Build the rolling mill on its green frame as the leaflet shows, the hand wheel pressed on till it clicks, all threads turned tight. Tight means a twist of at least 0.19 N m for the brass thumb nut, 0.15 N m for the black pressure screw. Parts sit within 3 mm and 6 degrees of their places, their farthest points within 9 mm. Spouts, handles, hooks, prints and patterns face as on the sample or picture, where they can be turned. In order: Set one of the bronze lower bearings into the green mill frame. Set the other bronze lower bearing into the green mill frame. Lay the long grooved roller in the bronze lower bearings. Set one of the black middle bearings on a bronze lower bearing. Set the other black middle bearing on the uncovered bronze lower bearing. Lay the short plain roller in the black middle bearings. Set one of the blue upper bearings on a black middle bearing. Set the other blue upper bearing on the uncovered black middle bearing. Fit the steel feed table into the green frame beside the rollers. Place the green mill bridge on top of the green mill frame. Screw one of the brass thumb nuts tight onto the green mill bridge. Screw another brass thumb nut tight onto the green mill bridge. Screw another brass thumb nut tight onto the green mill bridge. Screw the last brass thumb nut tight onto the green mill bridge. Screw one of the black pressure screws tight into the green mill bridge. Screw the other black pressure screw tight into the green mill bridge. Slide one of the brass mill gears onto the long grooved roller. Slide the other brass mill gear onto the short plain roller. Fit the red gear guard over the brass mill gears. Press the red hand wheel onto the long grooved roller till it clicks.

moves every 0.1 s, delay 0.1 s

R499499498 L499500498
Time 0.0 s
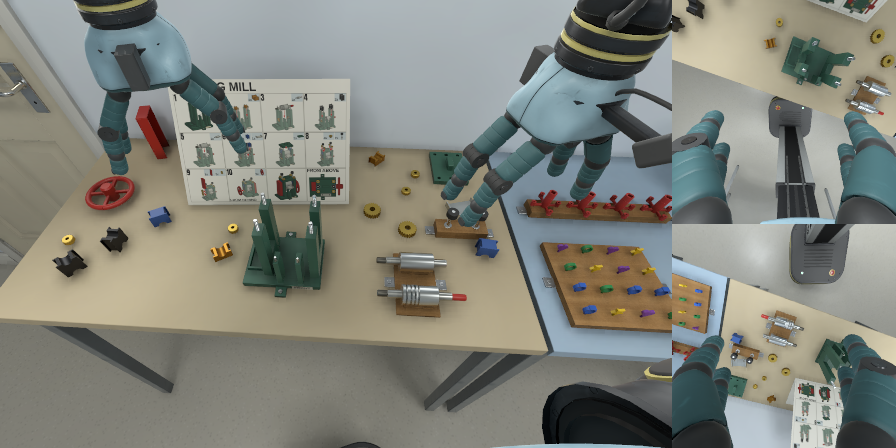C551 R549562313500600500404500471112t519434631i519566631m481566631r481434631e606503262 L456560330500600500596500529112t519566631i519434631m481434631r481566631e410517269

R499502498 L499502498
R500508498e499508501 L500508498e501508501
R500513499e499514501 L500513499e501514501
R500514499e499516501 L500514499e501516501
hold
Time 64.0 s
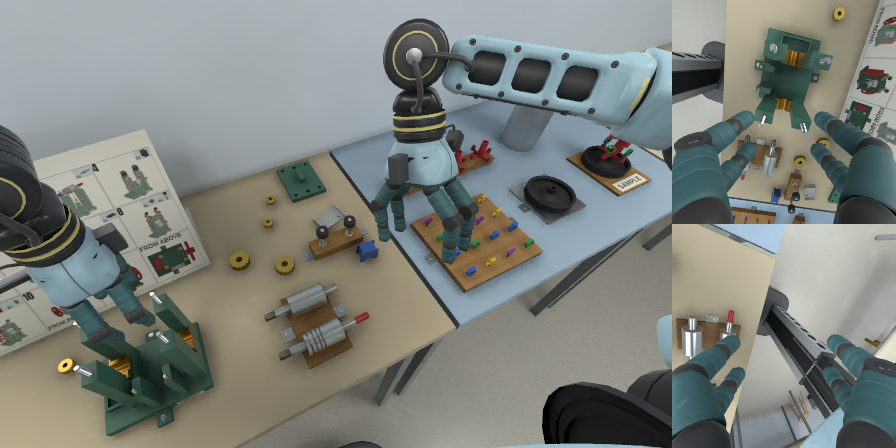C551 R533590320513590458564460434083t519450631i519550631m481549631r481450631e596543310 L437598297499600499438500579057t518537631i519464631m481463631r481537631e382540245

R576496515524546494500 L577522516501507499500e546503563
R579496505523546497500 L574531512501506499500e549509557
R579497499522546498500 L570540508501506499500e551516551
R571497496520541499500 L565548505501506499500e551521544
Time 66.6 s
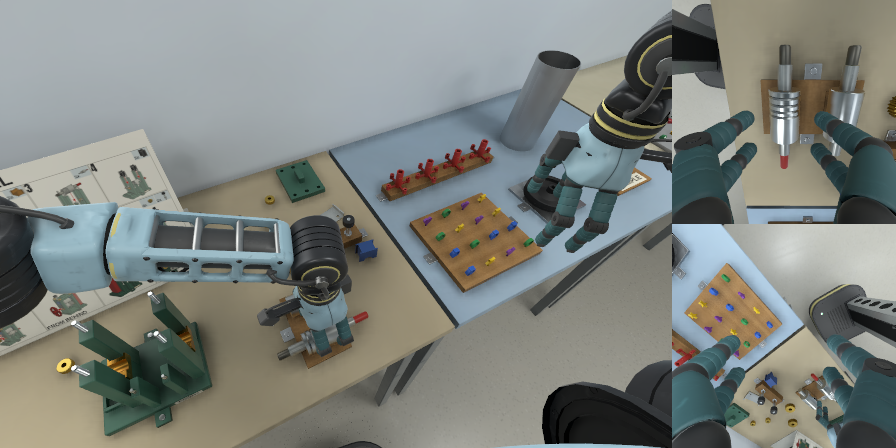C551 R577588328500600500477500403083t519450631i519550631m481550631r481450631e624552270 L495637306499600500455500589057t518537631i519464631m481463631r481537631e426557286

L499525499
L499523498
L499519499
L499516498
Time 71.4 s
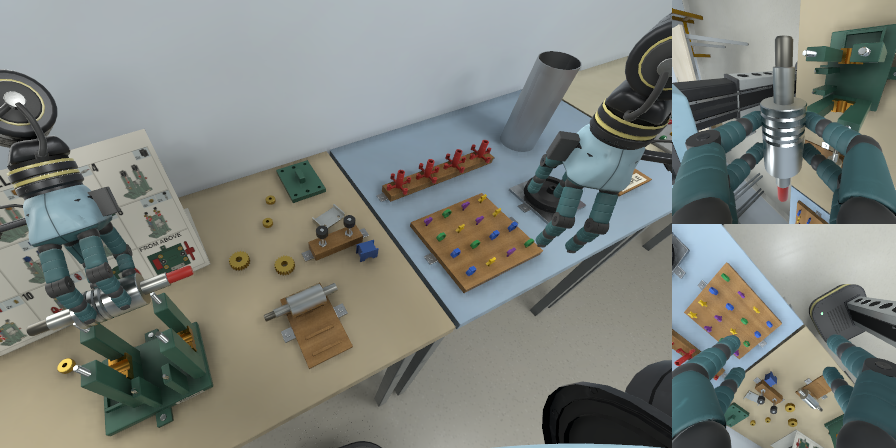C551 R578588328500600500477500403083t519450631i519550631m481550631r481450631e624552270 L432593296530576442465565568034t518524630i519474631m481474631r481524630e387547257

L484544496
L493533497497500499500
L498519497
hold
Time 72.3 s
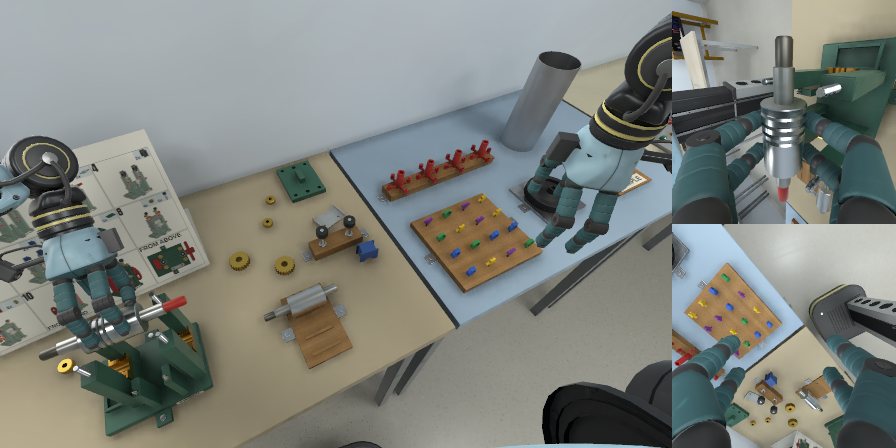C551 R578588328500600500477500403083t519450631i519550631m481550631r481450631e624552270 L426609294532571437468571563034t518524630i519474631m481474631r481524630e387555256

hold
hold
L501497499t500466484i500550464
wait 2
L500505499500500499500
L500514499501499499500
L500526499501499498500
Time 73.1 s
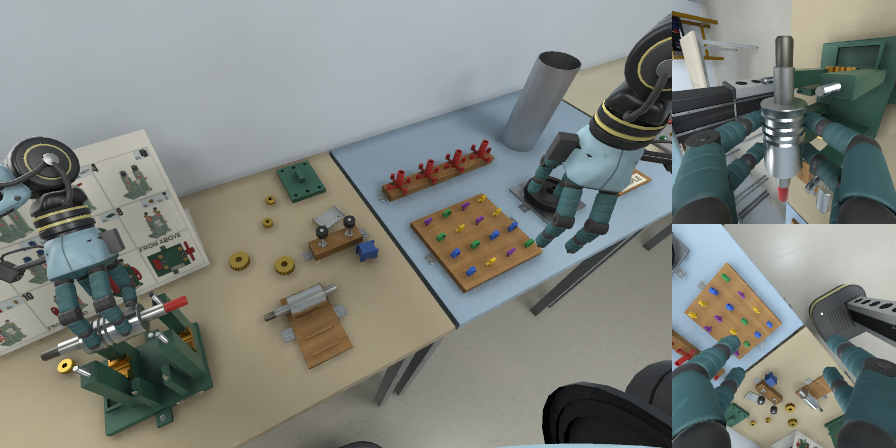C551 R578588328500600500477500403083t519450631i519550631m481550631r481450631e624552270 L426610294533570437468571563034t518525630i519475631m481475631r481525630e387555257

L499533499
L499538499
L500539499
L500535499
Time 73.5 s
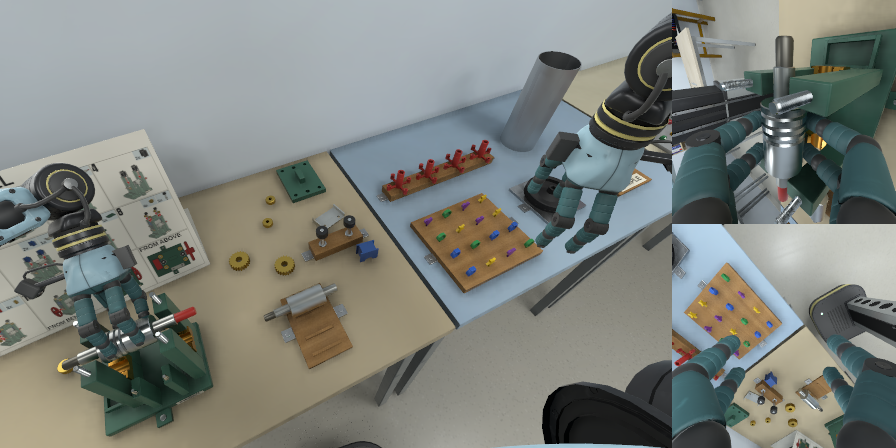C551 R578588328500600500477500403083t519450631i519550631m481549631r481450631e624552270 L426621294534570438469571563034t518525630i519475631m481475631r481525630e388559257

L501529499
L500518498
hold
L500501499
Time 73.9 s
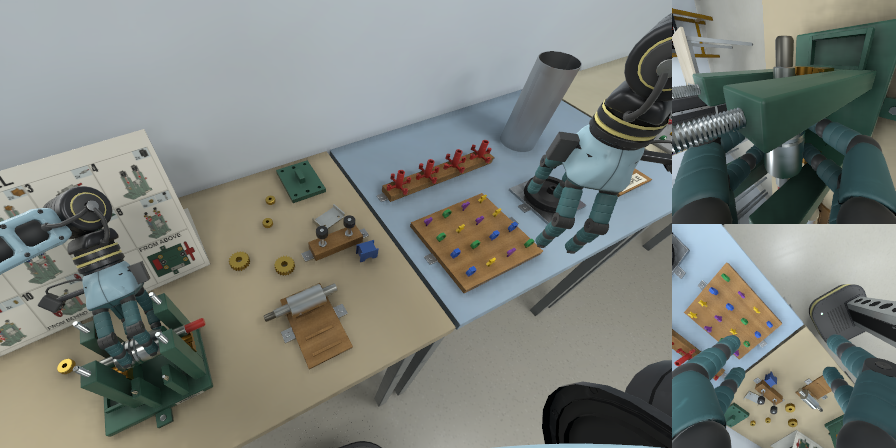C551 R578588328500600500477500403083t519450631i519550631m481550631r481450631e624552269 L426631294534570438469571563034t518525630i519475631m481475631r481525630e390564259

hold
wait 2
L500499499
L500500499
L500502499
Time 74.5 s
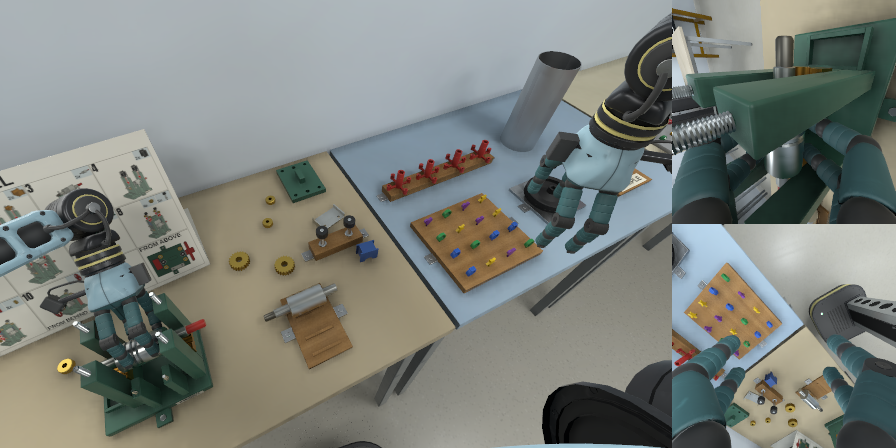C551 R578588328500600500477500403083t519450631i519550631m481550631r481450631e624552270 L426631294534571438469571563034t518525630i519475631m481475631r481525630e390564259

L500503499
L500504499
L500505499
L500505499
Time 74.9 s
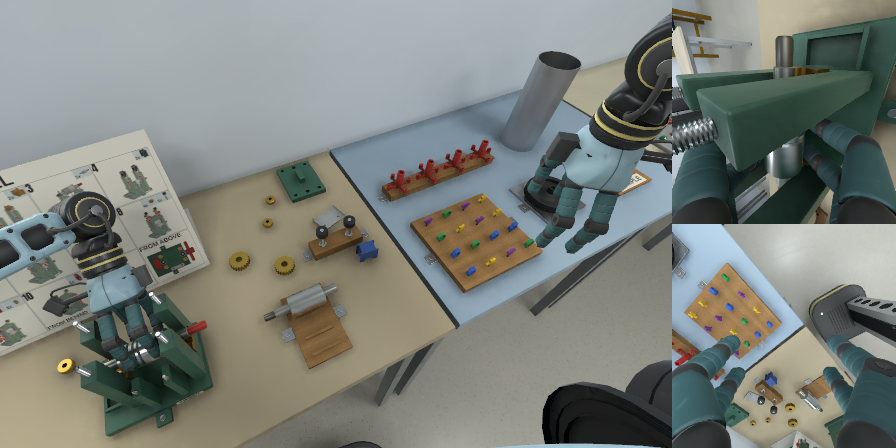C551 R578588328500600500477500403083t519450631i519550631m481550631r481450631e624552270 L426633294534570438469571563034t518525630i519475631m481475631r481525630e390565259

L500505499
L500504499
L500504499
L499503500
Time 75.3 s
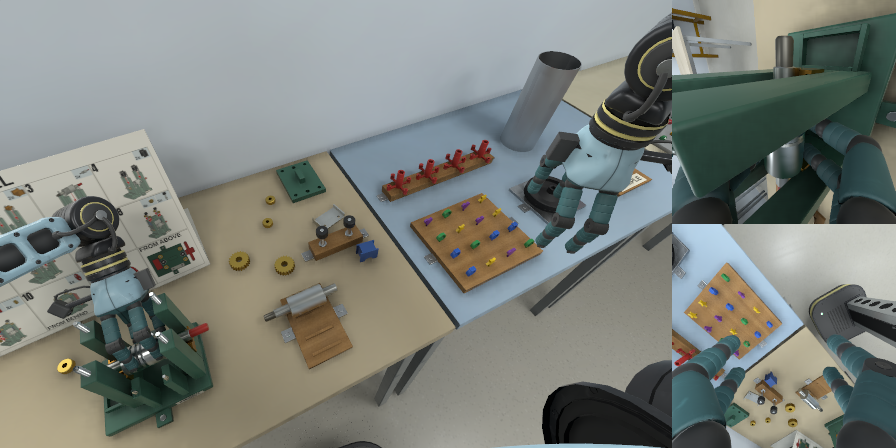C551 R578588328500600500477500403083t519450631i519550631m481550631r481450631e624552270 L426635294534570438469571563034t518525630i519475631m481475631r481525630e391566260

L499503499
hold
L500499499
hold
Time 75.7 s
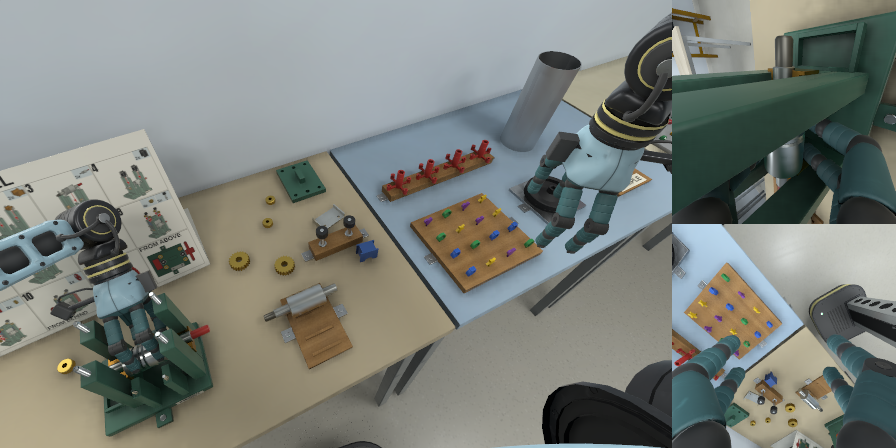C551 R578588328500600500477500403083t519450631i519550631m481550631r481450631e624552270 L426637294534570438468571563034t519524630i519475631m481475631r481525630e391567260

L500498499500500500500
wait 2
L500500499t500474489i500542476m500542477r500460478
Lt500491497i500516495m500516495r500485495
Lt500501500i500499500m500499500r500501500
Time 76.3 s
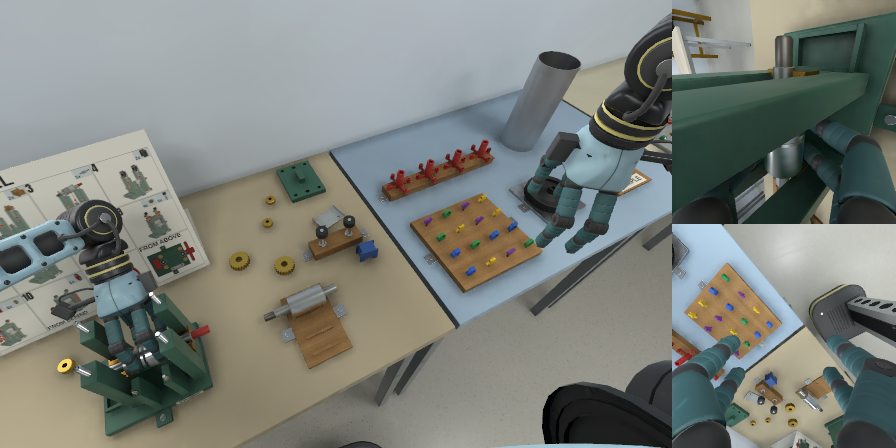C551 R578588328500600500477500403083t519450631i519550631m481550631r481450631e624552270 L426637294534570437468571563034t519525630i519474631m481474631r481525630e392567260

Lt500503500i500497500m500497500r500503500
Lt500504500i500495500m500495500r500504500
Lt500507501i500493500m500493500r500507500
hold
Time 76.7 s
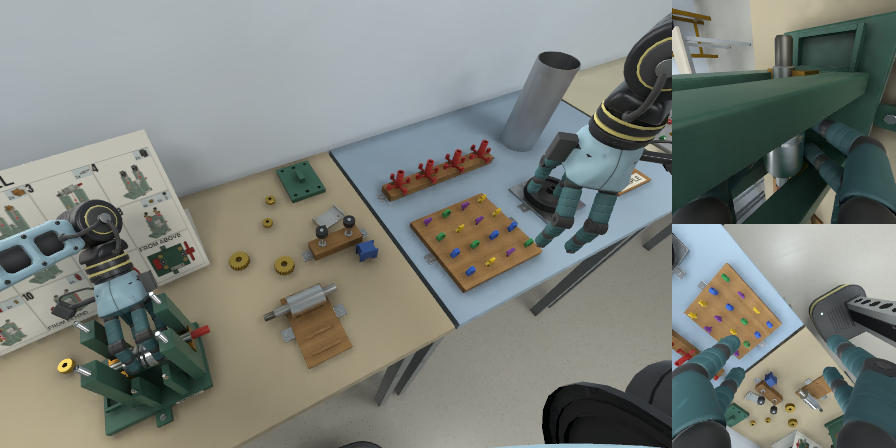C551 R577588328500600500477500403083t519450631i519550631m481550631r481450631e624552270 L426637295534570438468571563043t519529630i519470631m481470631r481529631e392567261

Lm500497500
Li500499500m500499500
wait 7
L499500499
hold
hold
hold
L497494504
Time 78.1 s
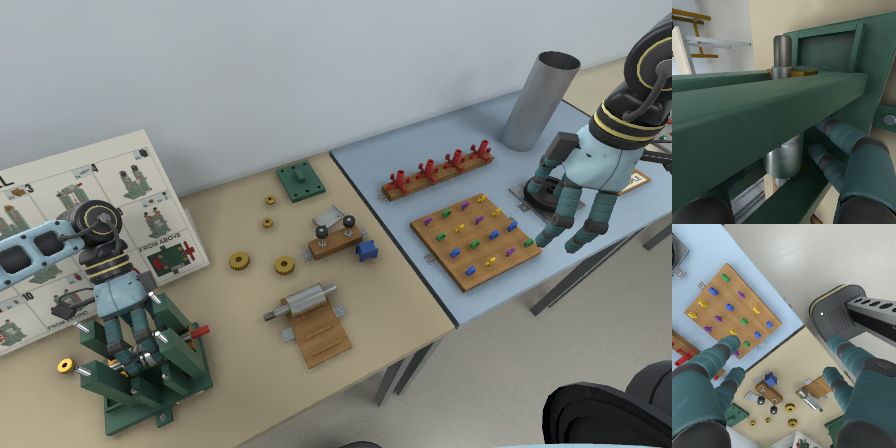C551 R577588328500600500477500403083t519450631i519550631m481550631r481450631e624552270 L426637295534570438468571563052t519534631i519466631m481466631r481534631e392567260

L494486509
L493473512
L493461512e499481505
L495450508
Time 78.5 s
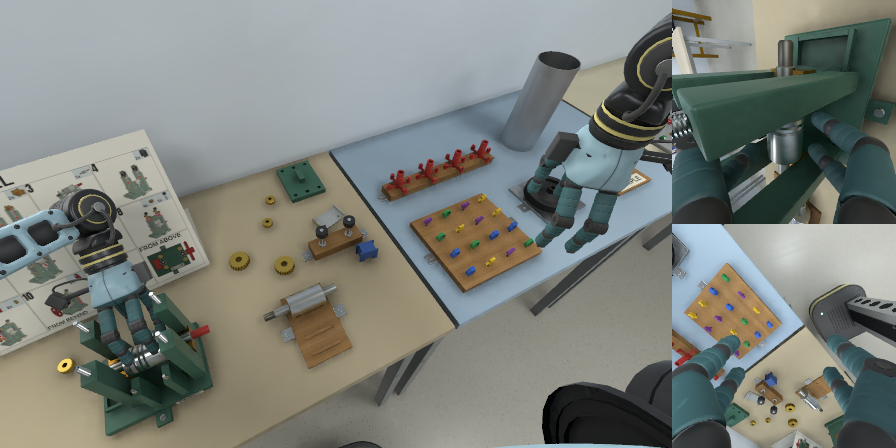C551 R577588328500600500477500403083t519450631i519550631m481550631r481450631e624552270 L424632297534570438468571563052t519534631i519466631m481466631r481534631e392566261

L497443504
L495440502500499501500
L490439503500497503500t500495500i500505500m500505500r500495500
Re500500501 L474442509501491509500e495466496
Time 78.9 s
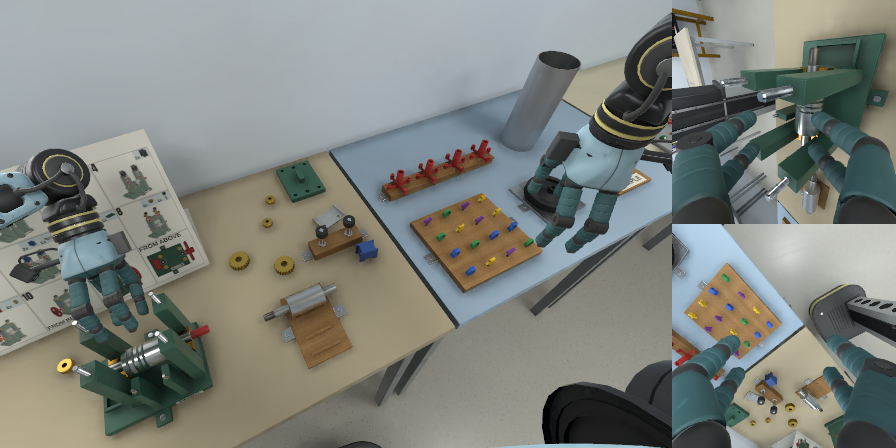C551 R577588328500600500477500403083t519450631i519550631m481550631r481450631e624552270 L422615300534571438467570563052t519534631i519466631m481466631r481534631e390558261

L456449513502486515500t500495500i500505500m500505500e497459497
L438461507503481518500t500496499i500506499m500506499r500494499e492463487
L427474496504477520500t500487497i500519495m500519495r500481496
L422485483505476520500t500495499i500507499m500507499r500494499
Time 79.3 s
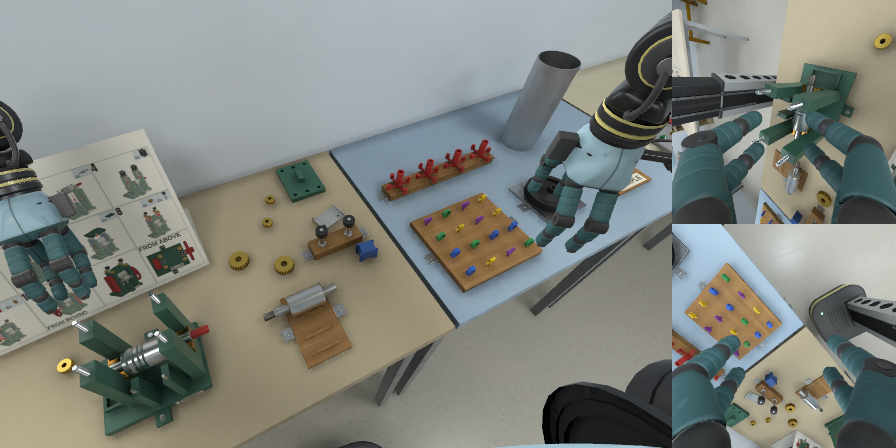C551 R577588328500600500477500403083t519450631i519550631m481550631r481450631e624552270 L409600303531577445448562558038t519527631i519473631m481473631r481527630e387547258

L419493473505476519500t500503501i500496501m500496501r500504501
L419498469505476519500
L420501467505475519500
L422504466505475519500r500503501
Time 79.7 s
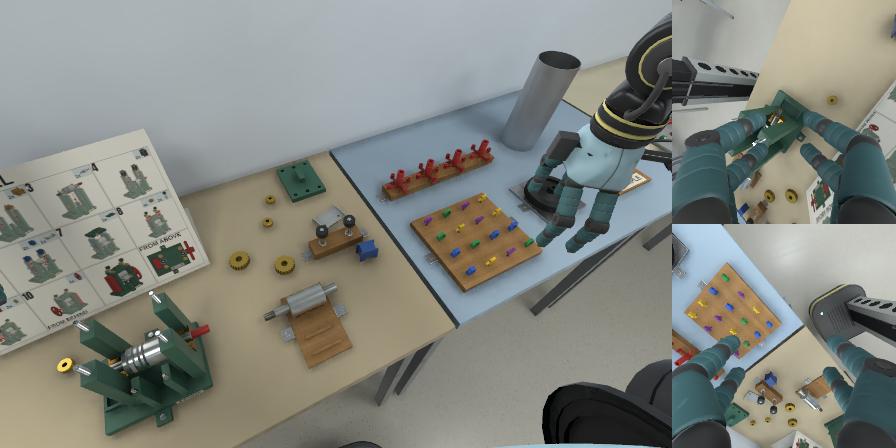C551 R578588328500600500477500403083t519450631i519550631m481550631r481450631e624552270 L384597296528586458423546543037t519527631i519474631m481474631r481526630e381543246

L423508463506474519500
L427516459506473518500
L430524456507472518500
L437533452508471517500
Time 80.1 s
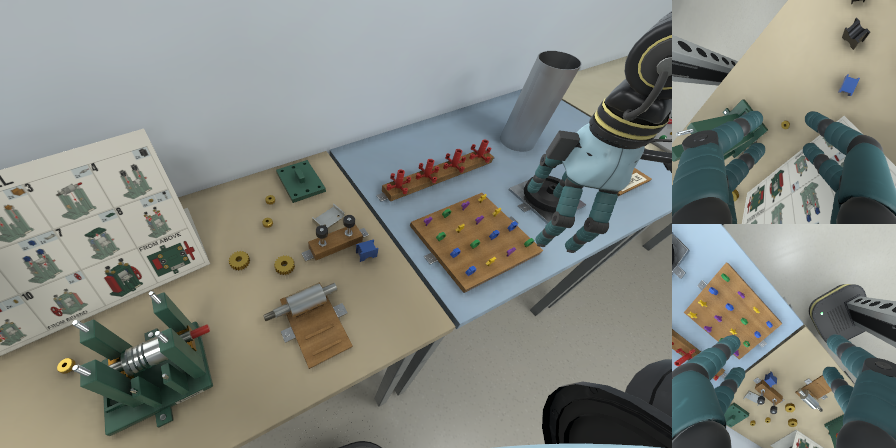C551 R578588328500600500477500403083t519450631i519550631m481549631r481450631e624552270 L360600285521593470406528520040t519528631i519472631m481472631r481528631e377544232

L444541450508470516500
L452549448509470515500
L459554447509471514500
L464558446510472513500
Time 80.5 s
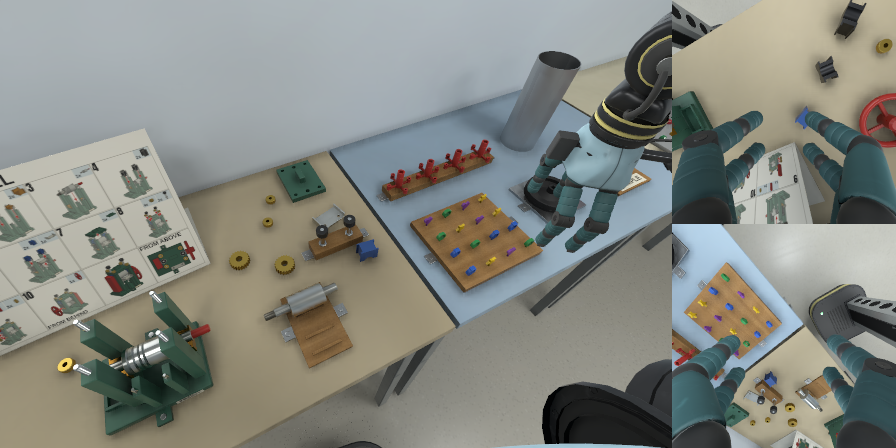C551 R578588328500600500477500403083t519450631i519550631m481550631r481450631e624552270 L342614270513598484401511490040t519528631i519472631m481472631r481528631e376549217

L469558446510473512500
L474553452509476510500
L479544459507480508500
L486529473505486506500
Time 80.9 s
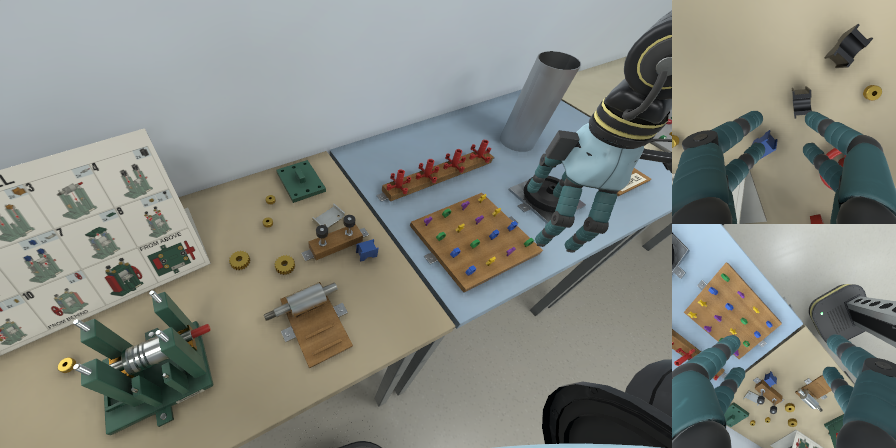C551 R578588328500600500477500403083t519450631i519550631m481550631r481450631e624552271 L332631255504600497407502463040t519528631i519472631m481472631r481528631e378553203

hold
L498506494
hold
L501500498
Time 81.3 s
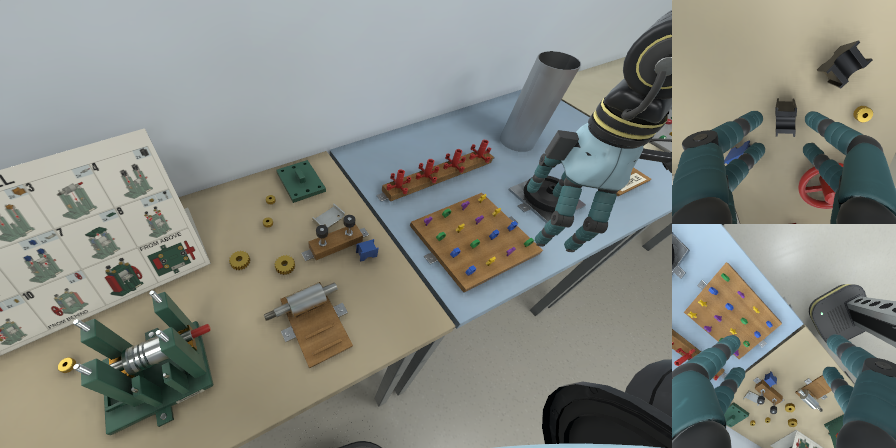C551 R577588328500600500477500403083t519450631i519550631m481550631r481450631e624552271 L330637250500600500411500455040t519528631i519472631m481472631r481528631e379554199

hold
hold
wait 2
L502499500
hold
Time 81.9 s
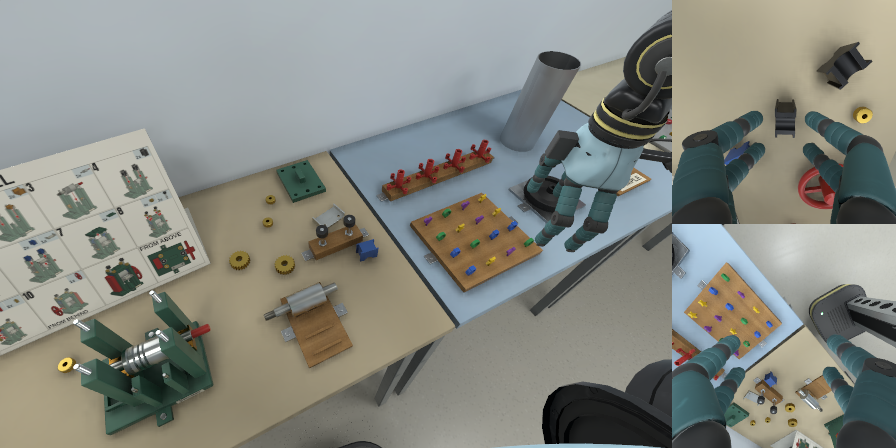C551 R577588328500600500477500403083t519450631i519550631m481550631r481450631e624552271 L330637250500600500411500455040t519528631i519472631m481472631r481528631e379554199

hold
hold
hold
L498511501500501500500
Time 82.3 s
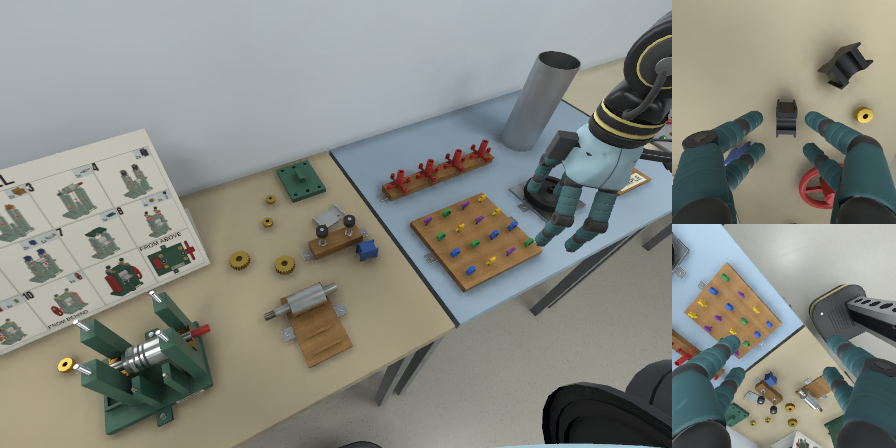C551 R577588328500600500477500403083t519450631i519550631m481550631r481450631e624552271 L330637250500600500411500455040t519528631i519472631m481472631r481528631e379554199

L496522503
L496528502
L497526502
L499518500
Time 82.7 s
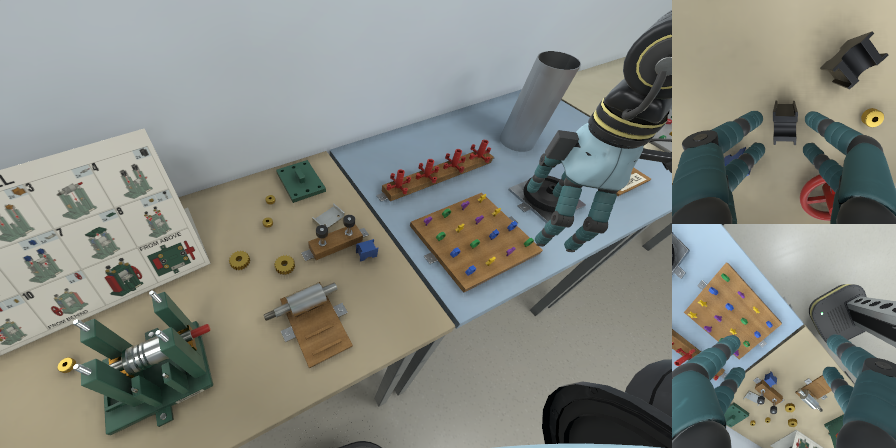C551 R577588328500600500477500403083t519450631i519550631m481550631r481450631e624552271 L329643251500600500410500456040t519528631i519472631m481472631r481528631e378554203

Lt500494500i500506500m500506500r500494500
Lt500488500i500512500m500512500r500488500
Lt500488500i500512500m500512500r500488500
Lt500495500i500506500m500505500r500494500
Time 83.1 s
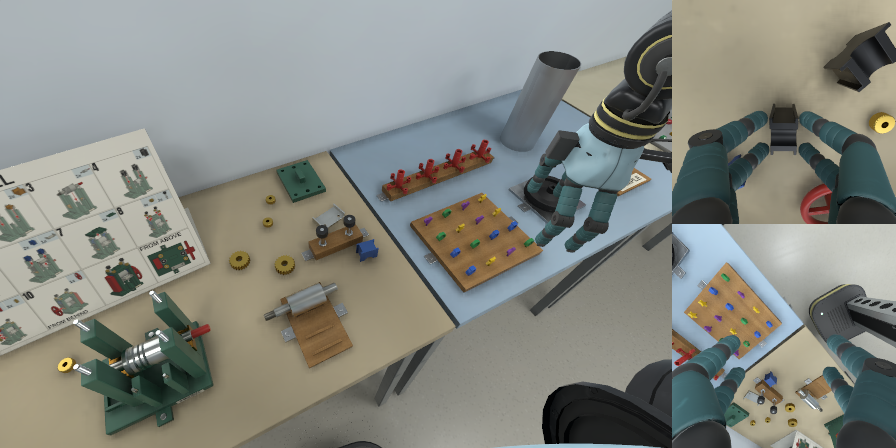C551 R578588328500600500477500403083t519450631i519550631m481550631r481450631e624552271 L328647251500600500410500456025t519520631i519479631m481479631r481521631e377554206

Lt500491496i500515494m500515494r500485494
Lt500477488i500535480m500534480r500466480
Lt500467479i500548463m500547463r500453463
Lt500467479i500547463m500547463r500454463
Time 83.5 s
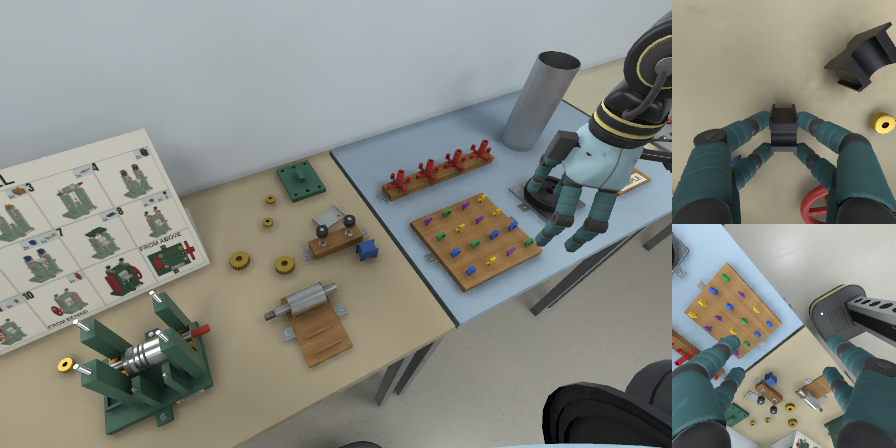C551 R578588328500600500477500403083t519450631i519550631m481550631r481450631e624552271 L328647251500600500410500456020t519518630i519481631m481482631r481518631e378554206

Lm500546463
hold
Lt500469481r500455464
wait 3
L501491500
L502482500500501500500
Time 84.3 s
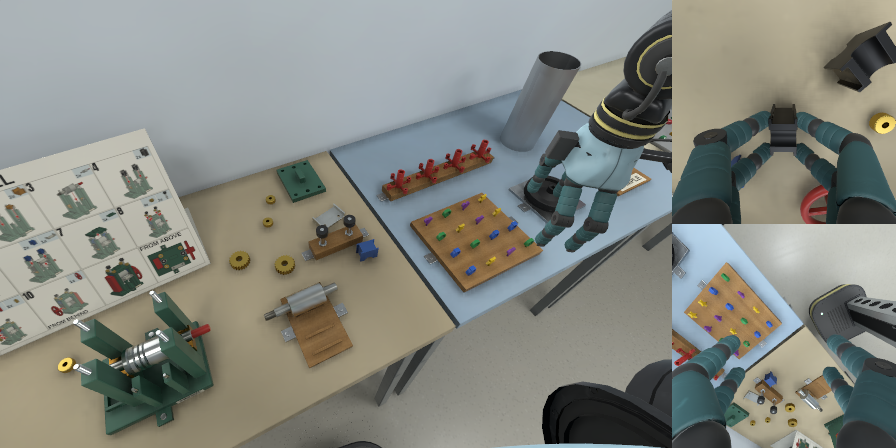C551 R578588328500600500477500403083t519450631i519550631m481550631r481450631e624552271 L329647251500600500410500456019t519517629i519481631m481482631r481517630e378554206

L506469499500507499500
L512458499501515499500
L522449498501527498500
L531445498502538497500
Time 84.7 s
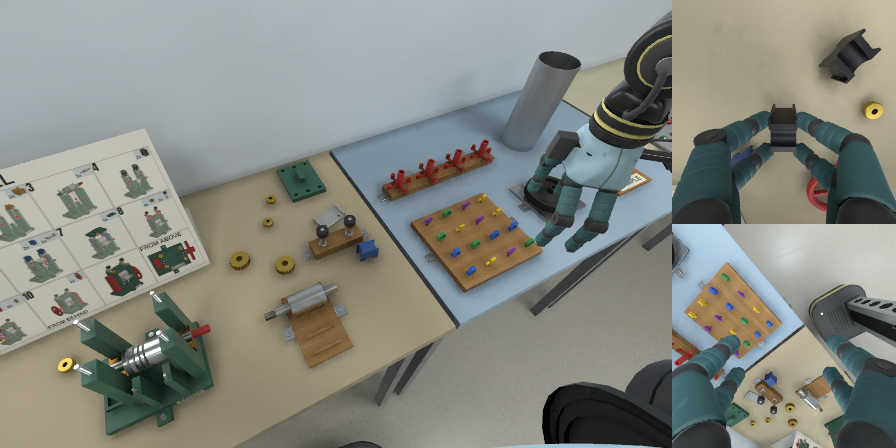C551 R578588328500600500477500403083t519450631i519550631m481550631r481450631e625552271 L331638251501600500407501464019t519517629i519481631m481482631r481517630e379554201

L537444498502546496500e513502468
L539444498502550496500e512504473
L540444499502552495500e511505478
L540445499502552495500
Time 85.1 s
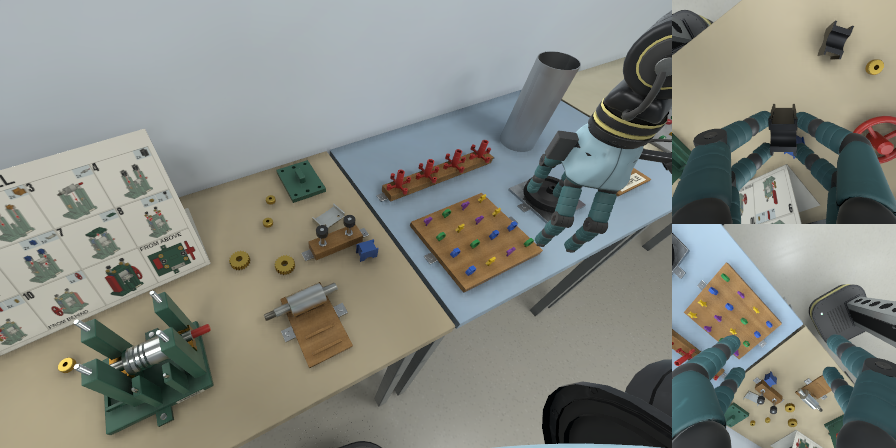C551 R577588328500600500477500403083t519450631i519550631m481550631r481450631e624552271 L342621251505600501401505512019t519517629i519481631m481482631r481517630e383554190

L541445499502552495500
L542446499502552495500
L545455503502552495500
L550466509503552495500e500500500
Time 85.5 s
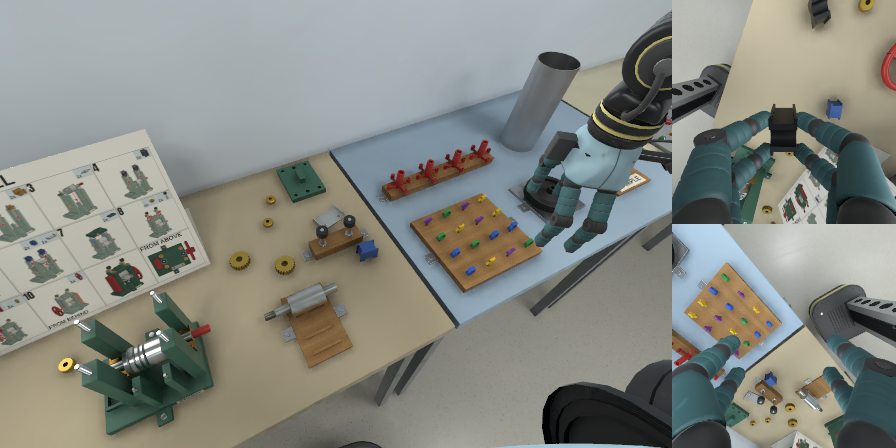C551 R577588328500600500477500403083t519450631i519550631m481550631r481450631e624552271 L354604251509600499423508563019t519517629i519481631m481482631r481517630e386555185

L555480516504552494500i500547461m500546462e498501503
L559489521505552493500e495502509
L561496524506552493500
L562498526507552493500
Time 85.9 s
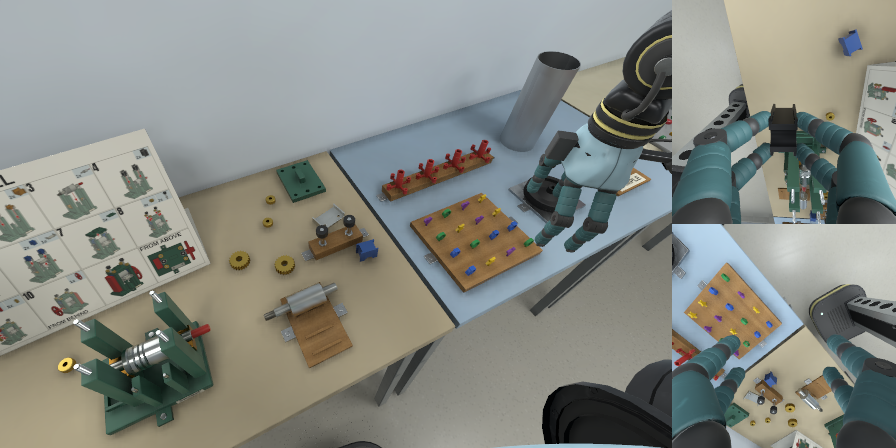C551 R577588328500600500477500403083t519450631i519550631m481550631r481450631e624552271 L371597257513599497469507595019t519517630i519481631m481482631r481517630e385555185

L561499529508551493500
L559499532509551492500
L557499536509551492500
L554498539510551492500
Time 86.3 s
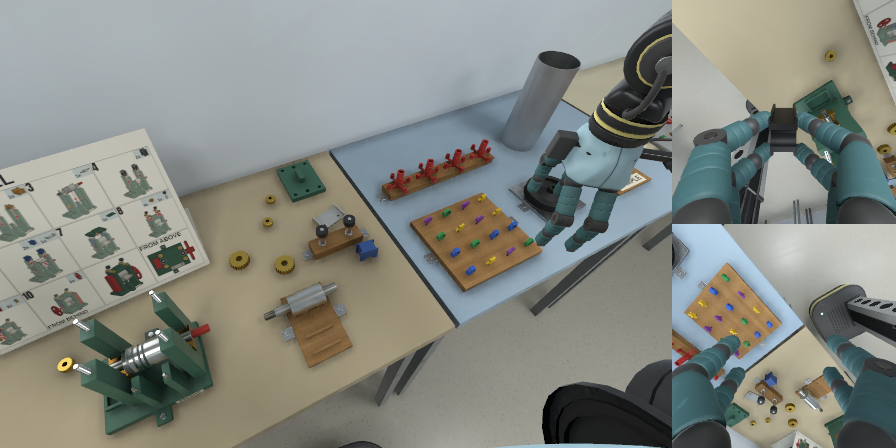C551 R577587328500600500477500403083t519450631i519550631m481550631r481450631e624552271 L389597266518598496524499597019t519517630i519481631m481482631r481517630e382553191

L551498543510551492500
L549499545510550492500
L544505543510546493500
L538512538509539493500e496491548
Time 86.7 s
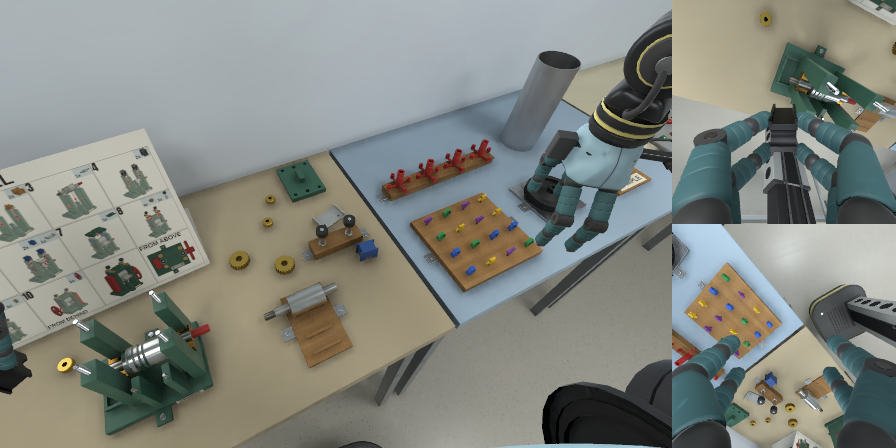C551 R577588328500600500477500403083t519450631i519550631m481550631r481450631e624552271 L405597280523597494571487570019t519517629i519481631m481482631r481517630e377550206

L526518525507527495500e498495532
L515520513504515497500e500497520
L506515504
hold
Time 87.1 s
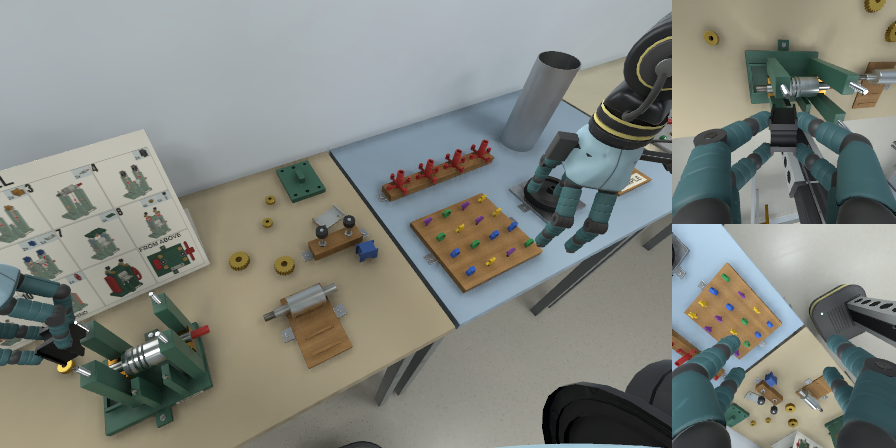C551 R577588328500600500477500403083t519450631i519550631m481550631r481450631e624552270 L413603288526596493587480546019t519517629i519481631m481482631r481517630e376548218

L501503499t500469482i500547462
hold
hold
hold
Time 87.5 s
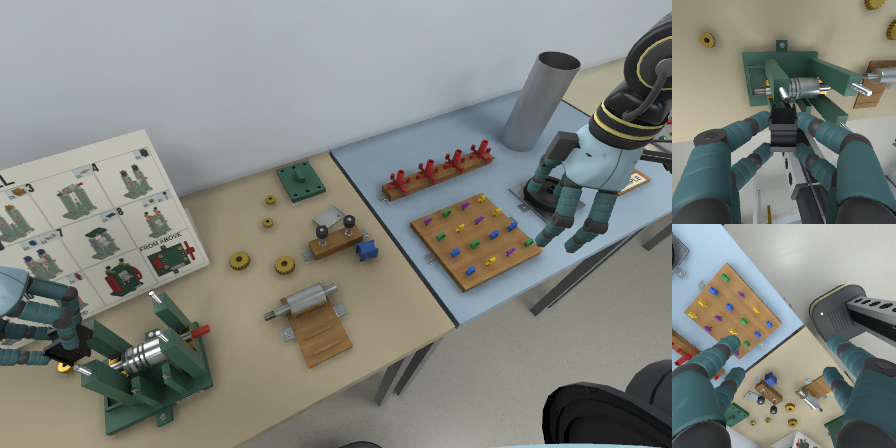C551 R577588328500600500477500403083t519450631i519550631m481550631r481450631e624552270 L413604288526596494587479545019t519517630i519481631m481482631r481517630e376548219

hold
L499500499
L499502499501501501500
L499504499
L499505499501502501500
L500505499501501502500
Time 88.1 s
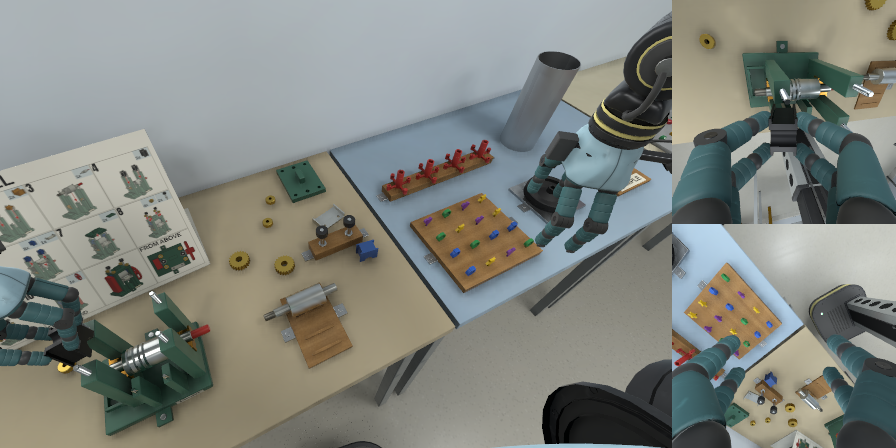C551 R577588328500600500477500403083t519450631i519550631m481550631r481450631e624552270 L413605288525597494587480544019t519517630i519481631m481482631r481517630e376549219

L502504500501501504500
L503502500501500506500
L504501500502499508500
L505501500502499509500
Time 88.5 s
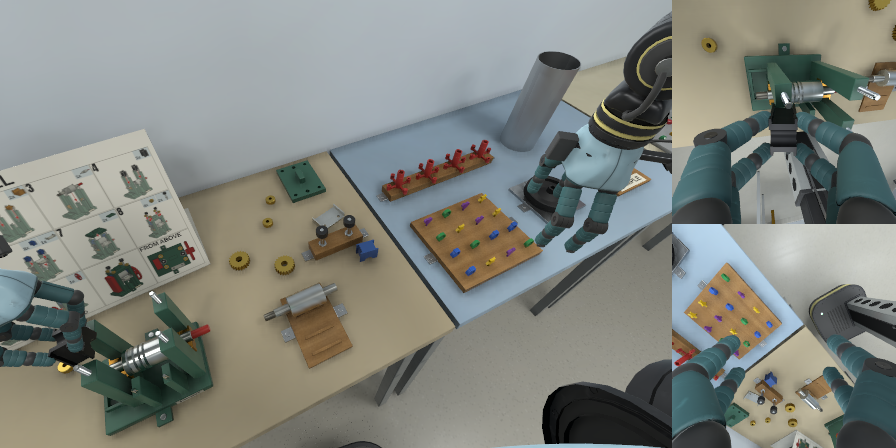C551 R578588328500600500477500403083t519450631i519550631m481550631r481450631e624552270 L413607289522597495589482543019t519517630i519481631m481482631r481517630e376549219

L505501500502499509500
L505501499502500509500
L504501499502500509500
L504503499503500509500
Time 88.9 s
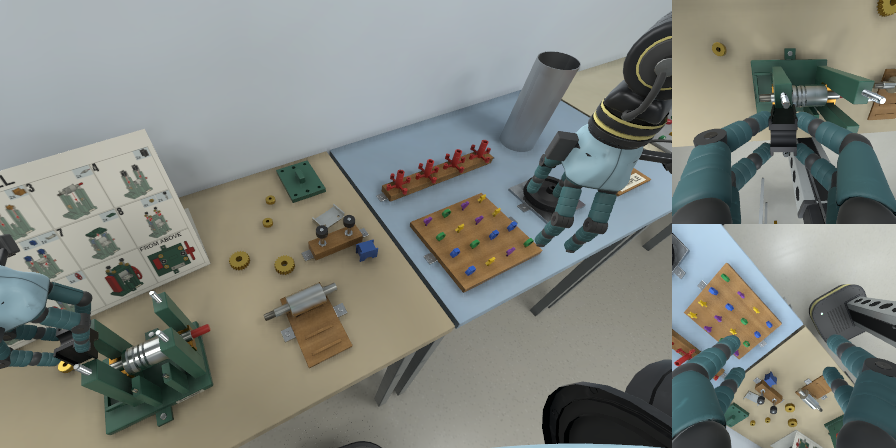C551 R577588328500600500477500403083t519450631i519550631m481550631r481450631e624552271 L414607289512599496589491544019t519517630i519481631m481482630r481518630e376548221

L504504499503500509500
L504505498503500508500
L503505498502500506500
L502503499502500504500
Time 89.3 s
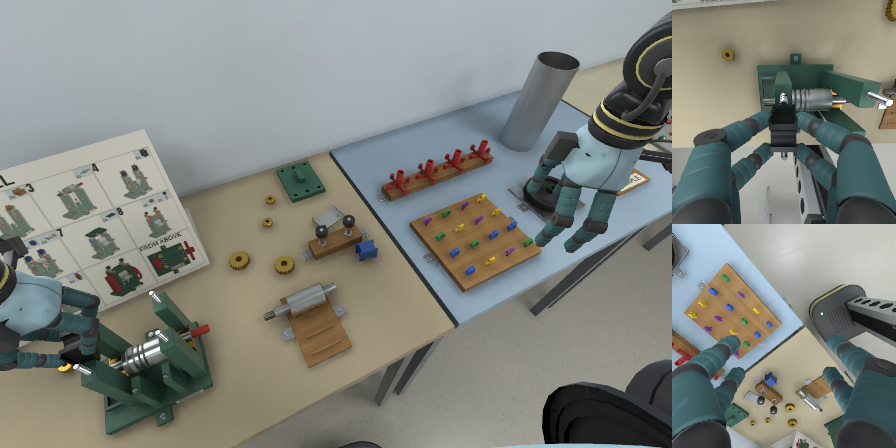C551 R577588328500600500477500403083t519450631i519550631m481550631r481450631e624552271 L415608289502600499590499544019t519517630i519481631m481482630r481518630e376548223

Lt500470483i500547461
hold
hold
hold
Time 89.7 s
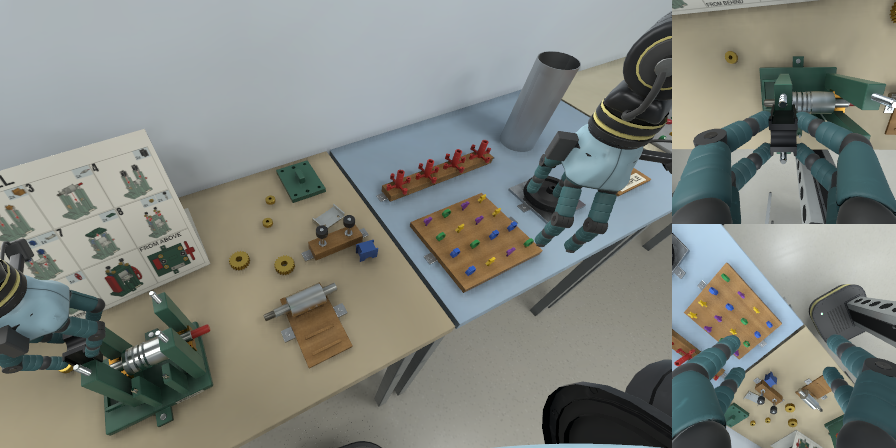C551 R577588328500600500477500403083t519450631i519550631m481550631r481450631e624552271 L415609288499600500590501544019t518517630i519481631m481482630r481518630e376548224

L500505499500500500500
L500512499
L500520499
L500526499
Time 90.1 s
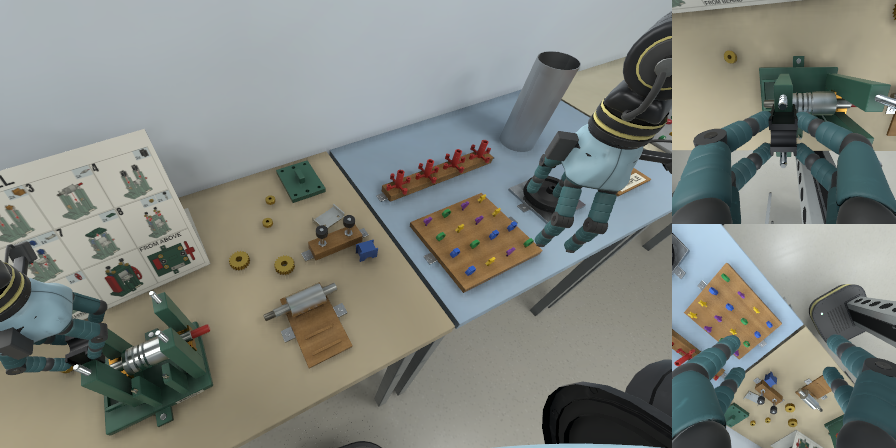C551 R577588328500600500477500403083t519450631i519550631m481550631r481450631e624552271 L415612288498600500590501544019t518517630i519482631m481482630r481518630e376549224

L500530499
L500531499
L500529499
L500525499
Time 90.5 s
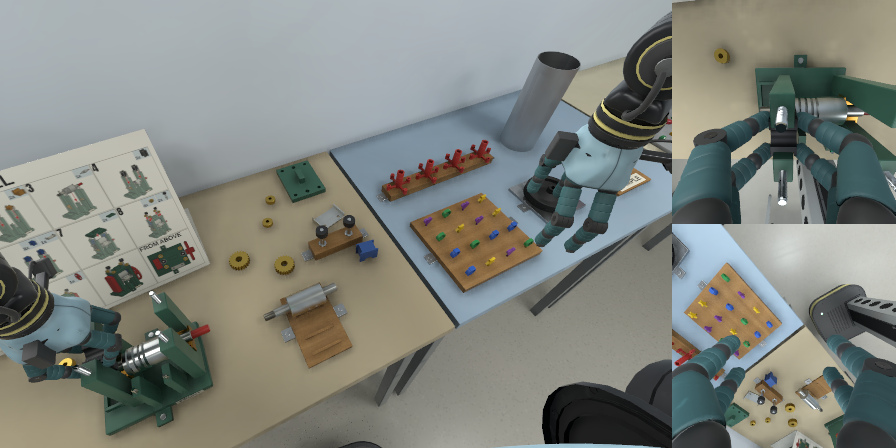C551 R577588328500600500477500403083t519450631i519550631m481550631r481450631e624552271 L415621288499600500590501544019t518517630i519482631m481482630r481518630e376551225

L500518499
L500512499t500476489i500539474m500539474r500463476
Lt500492497i500515494m500515494r500486494
Lt500501500i500499500m500499500r500501500
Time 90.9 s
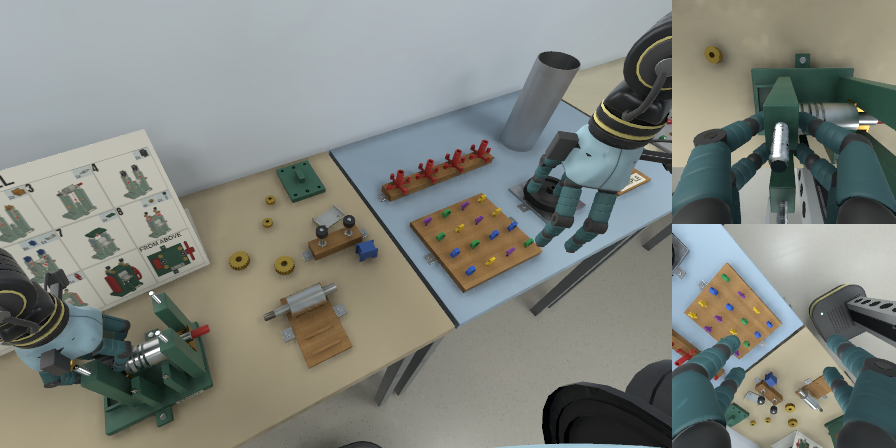C551 R577588328500600500477500403083t519450631i519550631m481550631r481450631e624552270 L415627288499600500590501544020t518517630i519481631m481482630r481518630e376552226

Lt500503500i500497500m500497500r500503500
Lt500504500i500495500m500495500r500504500
Lt500507500i500494500m500493500r500507500
Lt500506501i500494500
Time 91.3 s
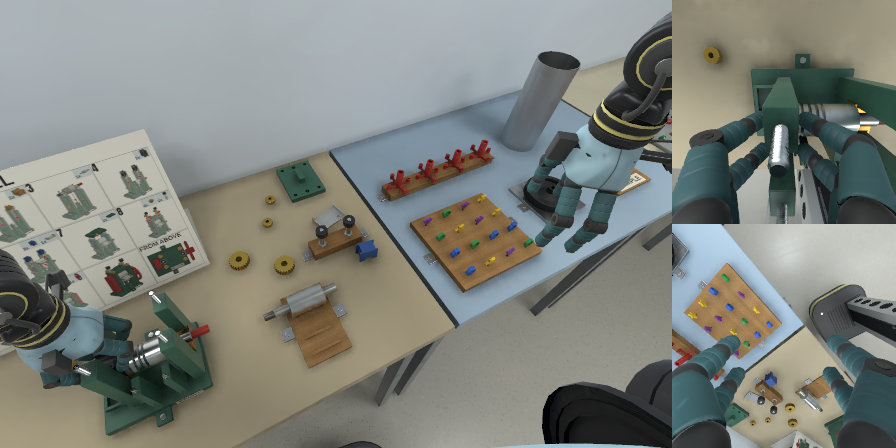C551 R577588328500600500477500403083t519450631i519550631m481550631r481450631e624552270 L415628288498600500590501544028t518522630i519477631m481478631r481522631e376553226

Li500497500
hold
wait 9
L499489498
L499476498
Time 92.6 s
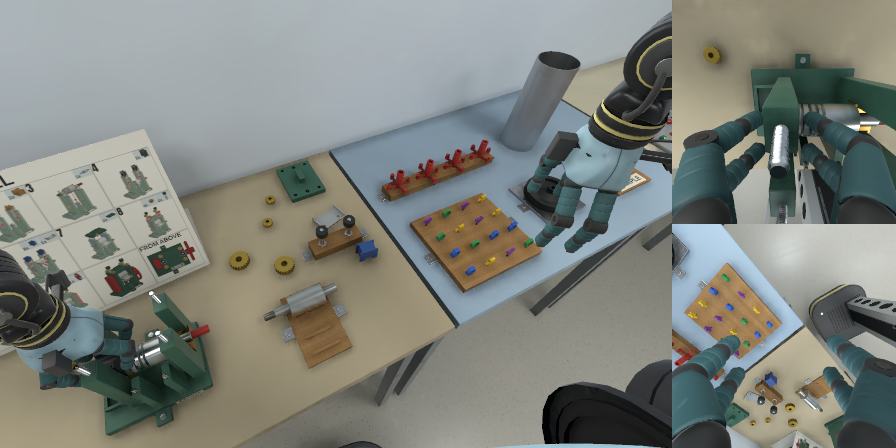C551 R577588328500600500477500403083t519450631i519550631m481550631r481450631e624552270 L415628288498600500590501544038t518527631i519473631m481473631r481527631e376553226

L500461499
L500450499
Re501500501 L497444497500498500500e500485492
L492441493500494500500t500501500i500499500m500499500r500501500
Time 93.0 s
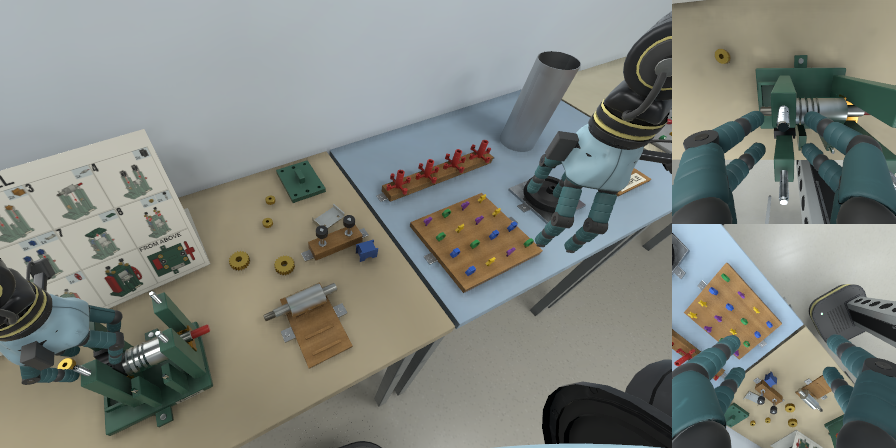C551 R577588328500600500477500403083t519450631i519550631m481550631r481450631e624552270 L415618288498600501590501544038t518527631i519473631m481473631r481527631e376551224

L476448483500483500500
L458458472500471500500
L443473462500462500500
L434486456500457499500
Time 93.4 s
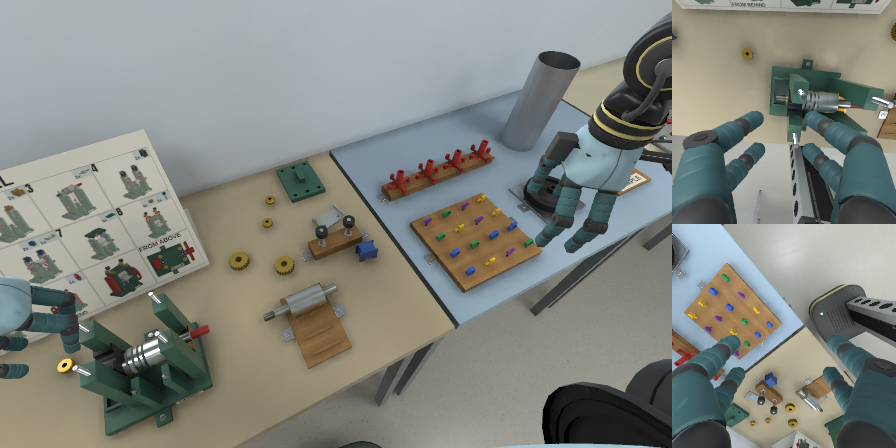C551 R577588328500600500477500403083t519450631i519550631m481550631r481450631e624552270 L409601284498600501583501556039t518528631i519473631m481472631r481528631e376548215

L430494453500456500500
L429498452499455500500e519517445
L428500452499455500500e520516453
Re500497500 L428500452499454500500e520516459
